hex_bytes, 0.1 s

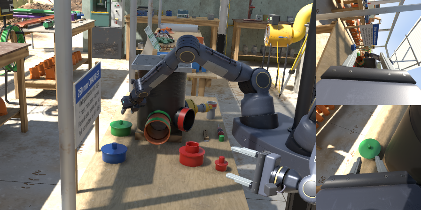R -125 606 1789, -32 73 61, 89 3 45, 42. L 234 465 961, -78 0 62, 10 -99 14, 69. Base. Camera 1420, 1 30 95, 100 -4 0

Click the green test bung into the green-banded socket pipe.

8028068677F48127FD9E38008008008008008005E6800800800
